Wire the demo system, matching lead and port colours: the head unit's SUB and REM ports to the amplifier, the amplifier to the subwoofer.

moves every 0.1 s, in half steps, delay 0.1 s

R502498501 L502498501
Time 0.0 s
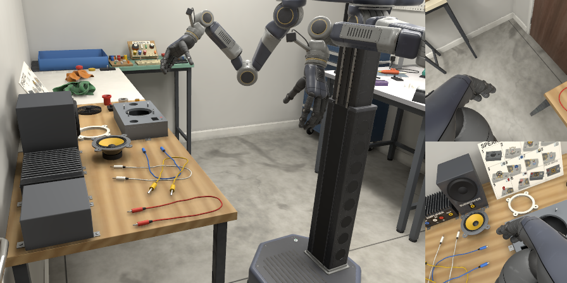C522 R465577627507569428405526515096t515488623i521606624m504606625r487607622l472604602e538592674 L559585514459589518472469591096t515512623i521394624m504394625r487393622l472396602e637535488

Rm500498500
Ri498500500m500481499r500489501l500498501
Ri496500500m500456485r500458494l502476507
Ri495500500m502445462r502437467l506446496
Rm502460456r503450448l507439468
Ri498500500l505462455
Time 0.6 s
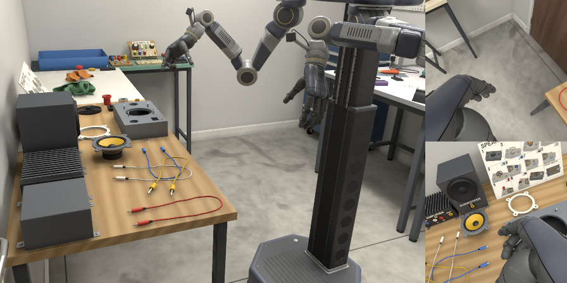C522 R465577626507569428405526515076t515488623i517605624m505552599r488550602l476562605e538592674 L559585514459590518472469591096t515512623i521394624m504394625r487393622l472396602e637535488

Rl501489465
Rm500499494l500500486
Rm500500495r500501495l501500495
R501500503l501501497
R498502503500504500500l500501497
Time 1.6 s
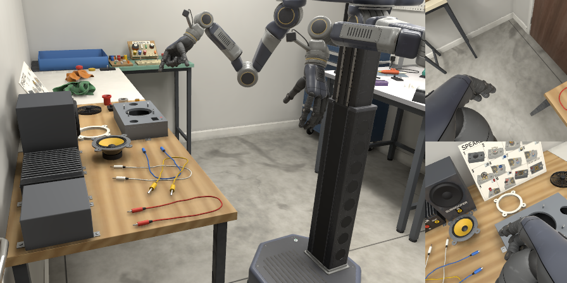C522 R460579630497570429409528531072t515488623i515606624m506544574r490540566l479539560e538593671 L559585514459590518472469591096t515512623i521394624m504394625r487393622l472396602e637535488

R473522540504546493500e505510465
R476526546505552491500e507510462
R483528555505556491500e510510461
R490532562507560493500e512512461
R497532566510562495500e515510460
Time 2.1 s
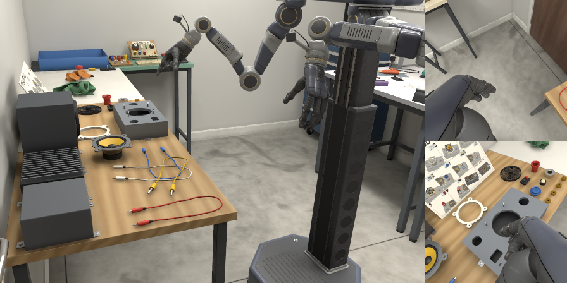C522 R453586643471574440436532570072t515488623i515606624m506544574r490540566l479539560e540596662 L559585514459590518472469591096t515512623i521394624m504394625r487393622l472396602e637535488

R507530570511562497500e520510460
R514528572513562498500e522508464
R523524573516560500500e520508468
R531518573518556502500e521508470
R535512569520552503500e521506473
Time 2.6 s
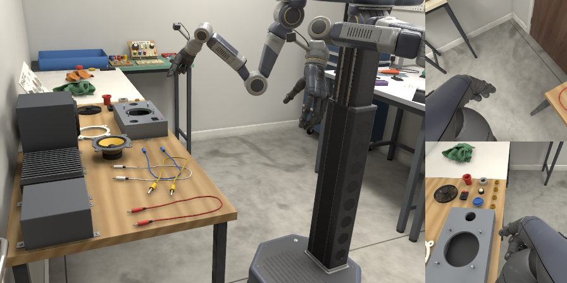C522 R455594663446580473486522596072t515488623i515606624m506544574r490540566l479539560e546598652 L559585514459590518472469591096t515512623i521394624m504394625r487393622l472396602e637535488

R537506562520548503500e519504477
R537502555518542504500e519504481
R535498547518536504500e517504484
R531494538518528504500e515504488
R526494530514522504500e511502493
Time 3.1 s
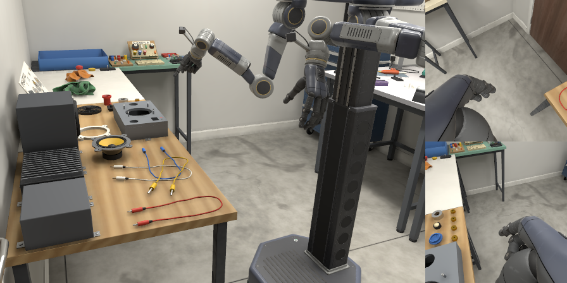C522 R464595679440579510524506597072t515488623i515606624m506544574r490540566l479539560e551600646 L559585514459590518472469591096t515512623i521394624m504394625r487393622l472396602e637535488

R520494521510516504500e508502495
R512496512506508501500e505500496
hold
R501500503
hold
hold
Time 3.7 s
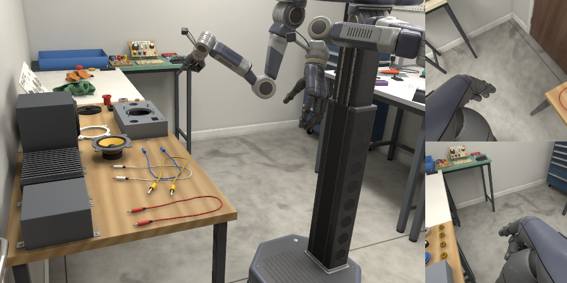C522 R467594683440577521533500594072t515488623i515606624m506544574r490540566l479539560e554600645 L559585514459590519472469591096t515512623i521394624m504394625r487393622l472396602e637535488

hold
hold
hold
R503498502
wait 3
B502502501
B506506504
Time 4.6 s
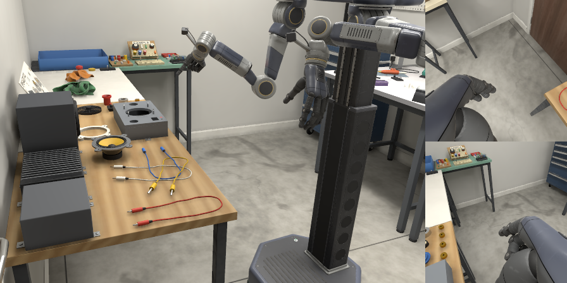C522 R468594683440577521533500594072t515488623i515606624m506544574r490540566l479539560e554600645 L559585514459590518472469591096t515512623i521394624m504394625r487393622l472396602e637535488

B513513509
B520520513
B527527517
B533532521
B538537525
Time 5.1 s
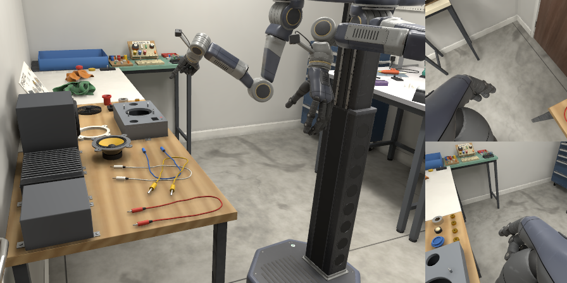C522 R460594664439577518528500596072t515488623i515606624m506544574r490540566l479539560e549600632 L559585499459590516468469590096t515512623i521394624m504394625r487393622l472396602e638535478

B541542528
B544545530
B546547531
B547548531
B547549531
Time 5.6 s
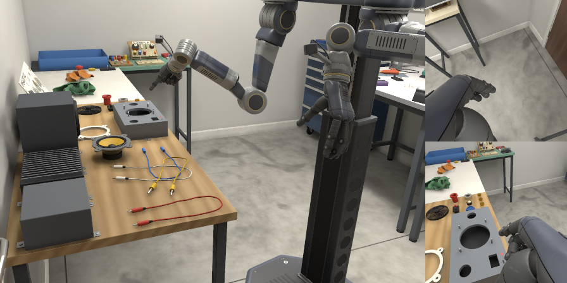C522 R445594614437577511518500598072t515488623i515606624m506544574r490540566l479539560e537600594 L562585461457590512458469585096t515512623i521394624m504394625r487393622l472396602e642535450

B546548531
B545545530
B542542528
B538538526
B533534522
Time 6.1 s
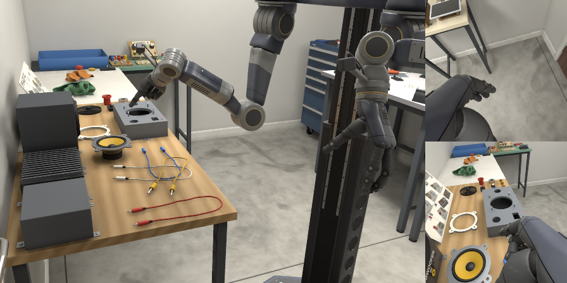C522 R436594561436577505507499600072t515488623i515606624m506544574r490540566l479539560e530600551 L569585422456590507449469580096t515512623i521394624m504394625r487393622l472396602e650535421

B528528519
B522522515
R499500508498500501500 B515515510
B508508505
hold
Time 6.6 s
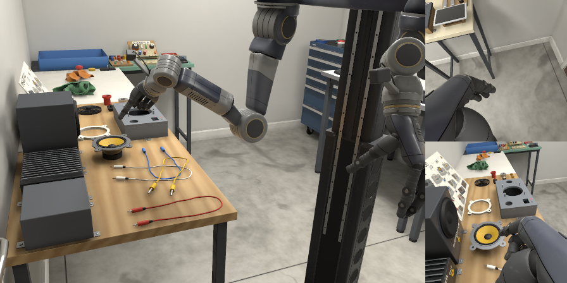C522 R434594534436577501501500600072t515488623i515606624m506544574r490540566l479539560e528601527 L575585403456589505445468577096t515512623i521394624m504394625r487393622l472396602e657535404

hold
hold
hold
R501500494
hold
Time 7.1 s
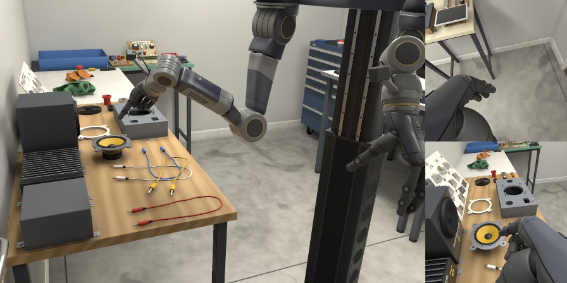C522 R434594535436577500501500600072t515488623i515606624m506544574r490540566l479539560e528601526 L575585404456590504444469577096t515512623i521394624m504394625r487393622l472396602e657535404

hold
hold
hold
hold
R501502502 L501502502
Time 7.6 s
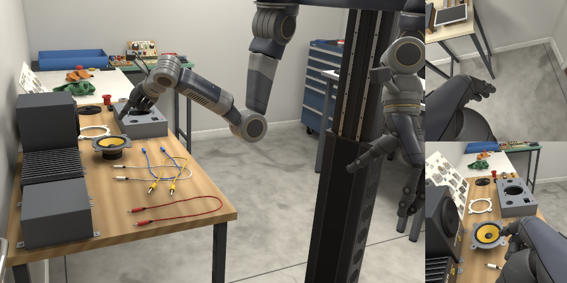C522 R434594534436577500501500600072t515488623i515606624m506544574r490540566l479539560e528601526 L575585403456590504444469577096t515512623i521394624m504394625r487393622l472396602e657535404

R500512500e499512498 L500512500e499512498
R500526500e499528498 L501526502e499528498
R501540502e500540500 L500540503e499540498
R501550504e503544503 L500548503e500546500
R501552504e504544502 L500550503e500548500
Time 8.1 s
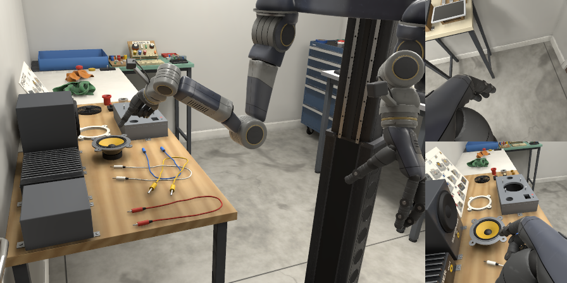C522 R434601534436577501501500600072t515488623i515606624m506544574r490540566l479539560e528606526 L575592403456590504444469577096t515512623i521394624m504394625r487393622l472396602e657540404

R501544502e500542500 L503544503e500544500
R501538502e499540498 L503538503e499540498
R500538503e499540498 L501538502e499540498
R501538502e499540498 L500538503e499540498
R501540502e499540498 L500540503e499540498
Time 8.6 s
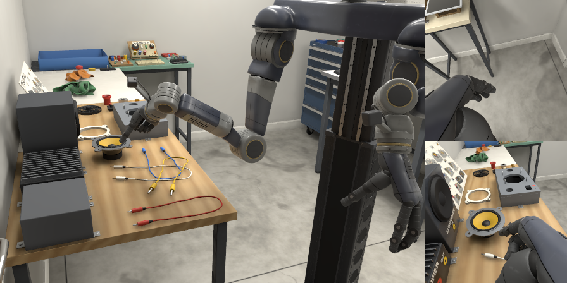C522 R434614534436577500501500600072t515488623i515606624m506544574r490540566l479539560e529617526 L575605403456590504444469577096t515512623i521394624m504394625r487393622l472396602e657552404

R501540502e499540498 L501540502e499540498
R500538503e496540498 L501536502e499540498
R500526503e492538494 L501526502e499536498
R501512502e493522495 L500512503e499520498
hold
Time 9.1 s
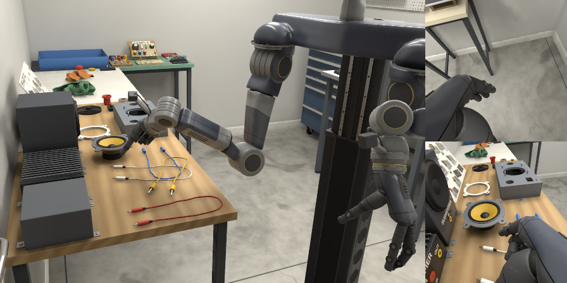C522 R434623534436576500501500600072t515488623i515606624m506544574r490540566l479539560e528628526 L575614403456589504444469577096t515512623i521394624m504394625r487393622l472396602e657563404

hold
hold
hold
L501500502
E488500
E463500
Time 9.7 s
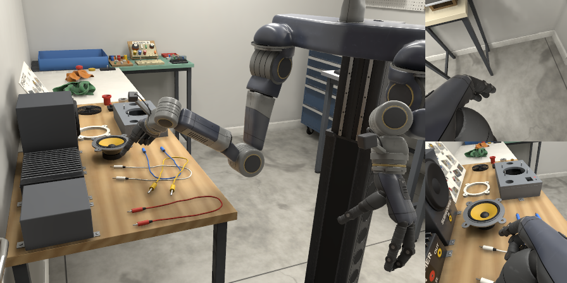C522 R434623534436577500501500600072t515488623i515606624m506544574r490540566l479539560e528629526 L575614403456589504445469577096t515512623i521394624m504394625r487393622l472396602e657563404

E430500
E398499
R500500503 E374499
E359499
E357499
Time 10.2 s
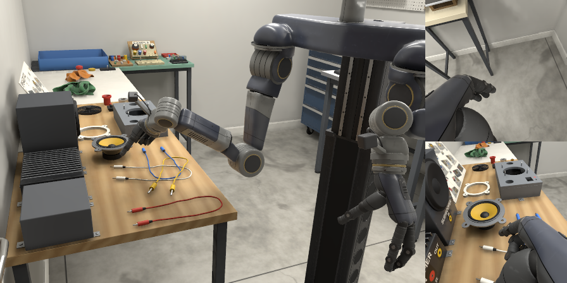C522 R434623534436577500501500600072t515488623i515606624m506544574r490540566l479539560e528629526 L575614403456590504444469577096t515512623i521394624m504394625r487393622l472396602e657563404

E367499
E390500
E422500
hold
hold
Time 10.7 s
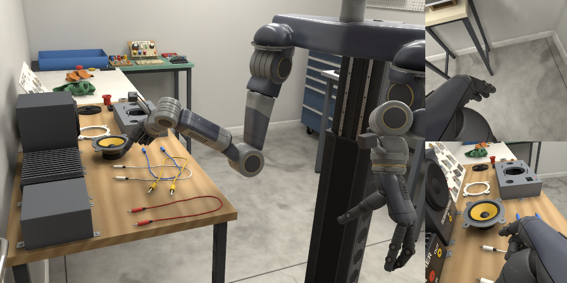C522 R434623534436577500501500600072t515488623i515606624m506544574r490540566l479539560e528629526 L575614403456590504444469577096t515512623i521394624m504394625r487393622l472396602e657563404

hold
hold
hold
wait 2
R503522503t500506502i500494502
R505548503t500512501i500489501
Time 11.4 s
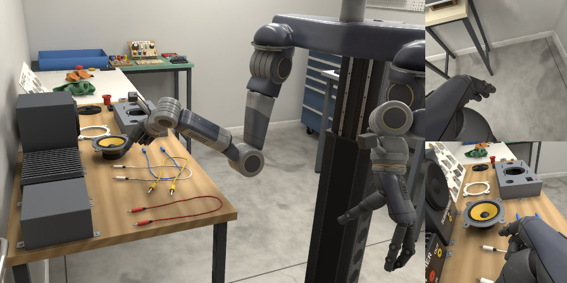C522 R434623534435576500501500600071t515488623i515605624m506544574r490540566l479539560e528629526 L575614403456590504444469577096t515512623i521394624m504394625r487393622l472396602e657563404

R505570503i500488501
R505582503t500510499i500489496
R501578504500502500500t500509495i500488489
R495560503t500511489i500487483
R494532501t501512484i501489487
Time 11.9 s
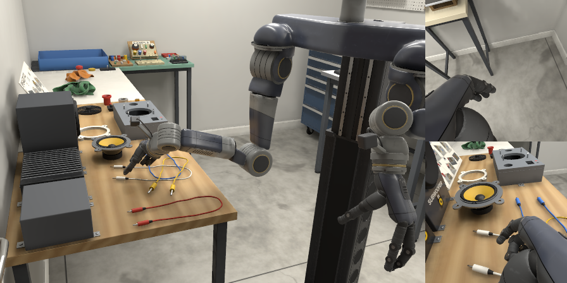C522 R434643534436576501502500600042t515506622i516583618m506544574r490540566l479539560e535632532 L575614403456590504444469577096t515512623i521394624m504394625r487393622l472396602e657563404

R499510502t501510487i501490493
R502500501t501512492i501490498
Rt501510497i501494499
Rt500504499i501495500
Rt500502500i500499500
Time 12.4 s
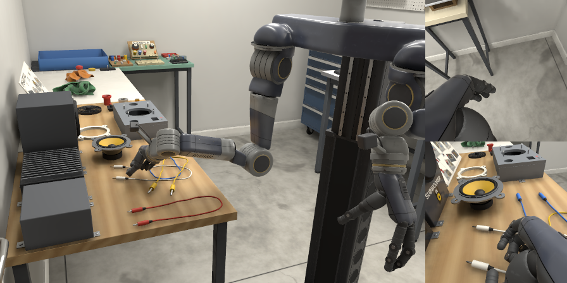C522 R434645534436577501502500600017t517524606i517569607m506543574r490540566l479539560e536632533 L575614403456590504444469577096t515512623i521394624m504394625r487393622l472396602e657563404

Rt500502499i501493498m500500498r500500498l500500498
Rt501513495i503484493m501500497r500500497l500500497
Rt500501500i500499500m500500501r499500500l500500501
R490508502500500498500t500499502m500500502r500500502l500500501
R474518504500500492500t500496503r500500502
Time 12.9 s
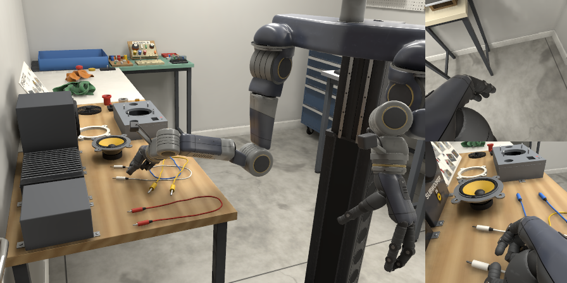C522 R433645534436577501502500600007t517530605i519560605m506543573r490540565l479539559e536632533 L575614403456590504444469577096t515512623i521394624m504394625r487393622l472396602e657563404

R467530506500498490500
R468538506500498490500
R479536505500500490500
R490528502500500490500
R499518502
